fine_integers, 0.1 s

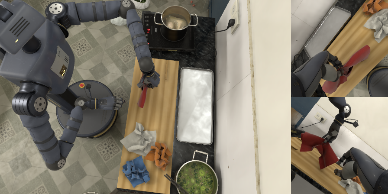R 404 -82 875, 66 14 -74, 73 15 67, 7, tips 15 31 125, 15 62 125, 7 43 74, -10 40 66, -21 39 60. L 533 44 898, -41 8 -91, -89 19 42, 2, tips 15 -40 122, 21 -56 125, 4 -57 125, -13 -53 122, -28 -55 109. Base. Camera 577 -389 2007, -4 30 -95, 99 14 1
40364,-8216,87509,16209,19970,7698,679,1489,3096,12470,1523,6243,12550,660,4307,7421,-989,4036,6593,-2110,3928,5984,53335,4391,89790,17794,-21985,-4795,161,1546,-3988,12240,2108,-5578,12455,383,-5721,12463,-1284,-5298,12201,-2754,-5508,10930,0,0,0

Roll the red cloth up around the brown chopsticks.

40379,-8221,87539,16210,19978,7710,683,1487,3106,12469,1467,6273,12583,656,4305,7428,-992,4044,6559,-2086,3929,5986,53340,4332,89780,17808,-21966,-4799,38,1558,-4171,12190,2088,-5341,12357,386,-5650,12435,-1283,-5325,12197,-2746,-5505,10931,-9,-1,1
